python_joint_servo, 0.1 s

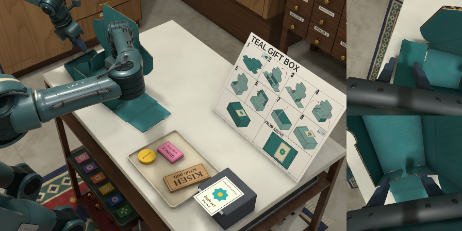R joints 93 27 -102 86 93 -79 -31, 505 -108 81, 1 0 -100, 100 0 1, 71. L joints 103 40 -113 105 80 -61 69, 513 155 95, 32 -7 -95, 0 -100 8, 42. Torso joints 354. Base. Camera -211 -1088 1108, 49 52 -70, 72 -70 -1
right.servo_j([1.624, 0.466, -1.779, 1.503, 1.629, -1.386, -0.544])
right.gripper.move(0.071)
left.servo_j([1.794, 0.695, -1.980, 1.824, 1.395, -1.072, 1.201])
left.gripper.move(0.042)
torso.move(0.354)
base.move(0.000, 0.000, 0.000)

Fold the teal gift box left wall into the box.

right.servo_j([1.604, 0.458, -1.789, 1.484, 1.627, -1.377, -0.555])
right.gripper.move(0.072)
left.servo_j([1.759, 0.755, -1.969, 1.921, 1.202, -0.947, 1.363])
left.gripper.move(0.056)
torso.move(0.353)
